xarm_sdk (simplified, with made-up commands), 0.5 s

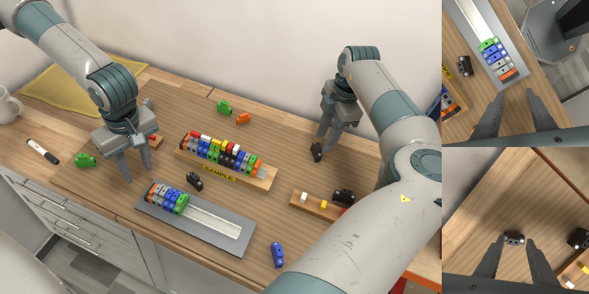R 779 -248 90, 1 0 -100, -79 -61 0, 44. L 417 116 115, 0 -1 -100, -95 32 0, 44. Base. Camera 120 -258 748, 57 29 -77, 49 -87 4
right.set_servo_cartesian([779.2, -247.7, 89.5, -179.8, -0.2, -52.6])
right.set_gripper_position(289)
left.set_servo_cartesian([417.2, 116.0, 114.5, -180.0, -0.3, -108.5])
left.set_gripper_position(291)
base.move(0.0, 0.0, 0.0)

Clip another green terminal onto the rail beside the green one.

right.set_servo_cartesian([779.1, -247.4, 89.7, -179.8, -0.2, -52.6])
left.set_servo_cartesian([406.8, 265.3, 114.1, -180.4, 0.1, -140.3])
base.move(0.1, 0.0, 0.0)
